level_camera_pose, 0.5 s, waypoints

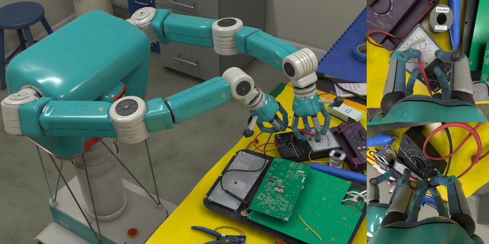R 219 940 1094, 59 80 9, -15 0 99, 2, tips 0 -5 123, 14 0 119, 0 10 123, -6 0 124. L 302 949 1066, 21 95 -22, 18 -26 -95, 51, tips 0 27 123, 26 0 123, 0 -37 126, -27 0 123. Camera 1010, -4 64 77, 100 6 0
R555735524559580509485500599002t500500500i500500500m500500500r500500500 L576737516521595478518474405051t500500500i500500500m500500500r500500500

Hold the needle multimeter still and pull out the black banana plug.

R555735524559580509485500599000t500512493i496500498m500483490r519500488 L574738519517597481541475412051t500501500
